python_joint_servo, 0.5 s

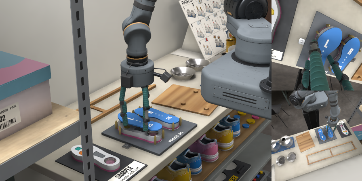R joints 49 -100 48 115 -6 21 -20, 376 144 66, 0 -1 -100, 91 -40 0, 69. Torso joints 877. Camera -386 1154 740, 55 -73 -41, -80 -60 -2
arm.servo_j([0.849, -1.741, 0.833, 2.001, -0.105, 0.364, -0.342])
arm.gripper.move(0.069)
torso.move(0.877)

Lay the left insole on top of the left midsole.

arm.servo_j([0.843, -1.732, 0.858, 1.989, -0.090, 0.353, -0.358])
arm.gripper.move(0.064)
